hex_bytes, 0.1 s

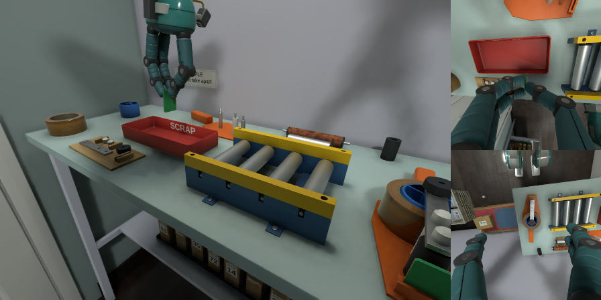R 218 -78 138, 0 100 -1, -79 0 61, 126, tips 0 -75 146, 12 74 147, -12 74 147. L -97 62 387, -13 99 6, 76 14 -63, 0, tips 0 7 143, 12 -9 145, -12 -7 146. Base. Camera 190, 0 42 91, 100 0 0

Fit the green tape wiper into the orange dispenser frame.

80080080080080080000080080080080080080080080080090F89A7DA85B7DF84CFFF800800800800800800800800800800800800
